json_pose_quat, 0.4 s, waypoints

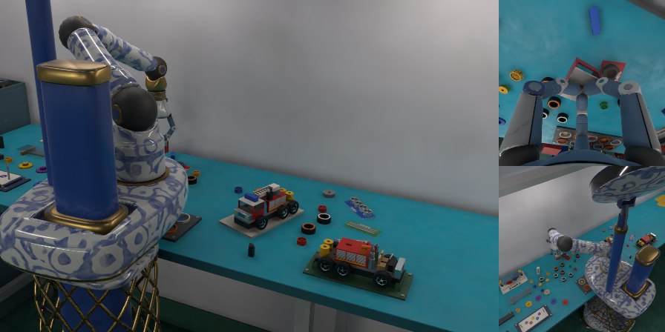R 501 178 92, 0 0 -100, -30 -96 0, 8, tips 0 -11 132, 10 6 132, -11 6 133. Base. Camera -1096 -694 757, 87 30 -39, 33 -94 2
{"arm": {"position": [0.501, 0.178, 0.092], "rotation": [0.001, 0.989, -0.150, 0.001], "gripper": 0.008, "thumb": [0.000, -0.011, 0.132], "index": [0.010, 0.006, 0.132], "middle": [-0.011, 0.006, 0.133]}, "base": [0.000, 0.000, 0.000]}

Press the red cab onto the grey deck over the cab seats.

{"arm": {"position": [0.484, 0.091, 0.161], "rotation": [-0.002, 0.989, -0.146, -0.002], "gripper": 0.000, "thumb": [0.000, -0.006, 0.129], "index": [0.003, 0.001, 0.126], "middle": [-0.003, 0.002, 0.127]}}
